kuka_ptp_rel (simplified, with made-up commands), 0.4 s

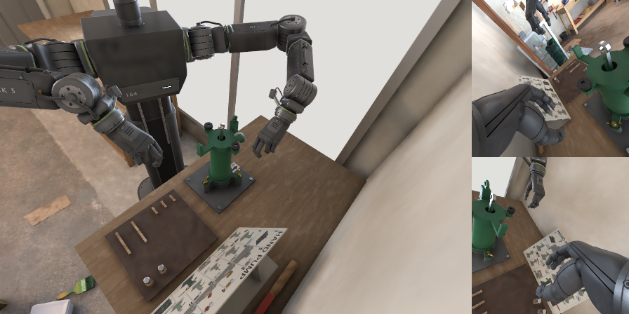R joints 126 50 -114 130 89 -49 39, 423 -81 380, 0 0 -100, 71 71 0, 38, tips 12 14 105, 20 65 105, 5 65 105, -8 34 55, -18 33 50. L joints 117 69 -120 107 123 -54 -45, 470 251 315, 0 0 -100, -33 94 0, 38, tips 13 -14 104, 20 -65 106, 5 -64 105, -8 -34 55, -18 -33 50. Torso joints 798. Base. Camera 832 -77 839, -54 34 -77, 46 89 7

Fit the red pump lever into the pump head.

R: GRIP(38.3)
L: PTP_REL {A1 1.39, A2 1.10, A3 -2.38, A4 1.27, A5 -10.63, A6 5.39, A7 18.64}
L: GRIP(37.9)
